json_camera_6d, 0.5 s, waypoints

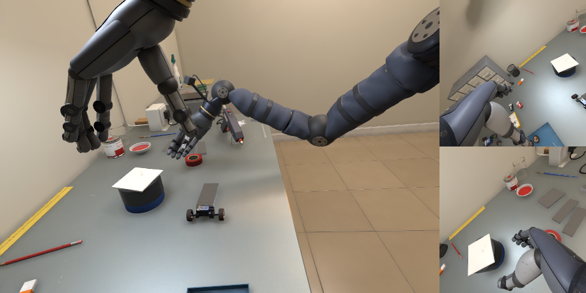R -129 11 711, -38 84 -38, -51 15 85, 84, tips 15 -3 124, 21 96 126, 4 96 126, -13 97 122, -28 97 106. L -93 -18 283, 12 89 43, 99 -7 -14, 96, tips 15 12 123, 21 -106 124, 4 -106 125, -13 -107 122, -28 -104 102. Camera 410, -12 -89 -43
{"right": {"position": [-0.129, 0.011, 0.711], "rotation": [-0.769, -0.519, -0.373, -0.512, 0.151, 0.845], "gripper": 0.084, "thumb": [0.015, -0.003, 0.124], "index": [0.021, 0.096, 0.126], "middle": [0.004, 0.096, 0.126], "ring": [-0.013, 0.097, 0.122], "little": [-0.028, 0.097, 0.106]}, "left": {"position": [-0.093, -0.018, 0.283], "rotation": [0.093, -0.445, 0.891, 0.989, -0.066, -0.136], "gripper": 0.096, "thumb": [0.015, 0.012, 0.123], "index": [0.021, -0.106, 0.124], "middle": [0.004, -0.106, 0.125], "ring": [-0.013, -0.107, 0.122], "little": [-0.028, -0.104, 0.102]}}

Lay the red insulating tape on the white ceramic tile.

{"right": {"position": [-0.117, 0.014, 0.754], "rotation": [-0.549, -0.093, -0.831, -0.831, -0.053, 0.554], "gripper": 0.083, "thumb": [0.015, -0.003, 0.124], "index": [0.021, 0.097, 0.126], "middle": [0.004, 0.096, 0.126], "ring": [-0.012, 0.097, 0.122], "little": [-0.028, 0.097, 0.106]}, "left": {"position": [-0.093, -0.018, 0.283], "rotation": [0.093, -0.445, 0.891, 0.989, -0.065, -0.136], "gripper": 0.096, "thumb": [0.015, 0.012, 0.123], "index": [0.021, -0.106, 0.124], "middle": [0.004, -0.106, 0.125], "ring": [-0.013, -0.107, 0.122], "little": [-0.028, -0.104, 0.102]}}
